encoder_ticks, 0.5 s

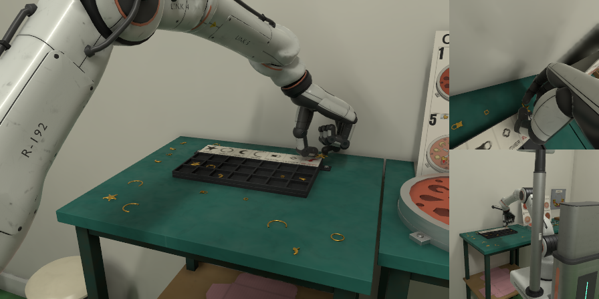R joints -1 38 71 -46 51 48, 838 -54 868, 6 4 -100, 75 -66 2, 1, tips 24 50 154, 26 81 156, 9 62 96, -14 59 85, -31 57 77. Torso joints 374. Base. Camera 16 -345 1198, 78 53 -34, 56 -83 -2
2040,2476,2856,1525,2632,2595,1,24,50,154,26,81,156,9,62,96,-14,59,85,-31,57,77,374,0,0,2048

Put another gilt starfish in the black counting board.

1924,2393,2987,1526,2581,2627,0,25,51,153,26,80,155,9,62,96,-15,59,85,-30,57,77,374,0,0,2048
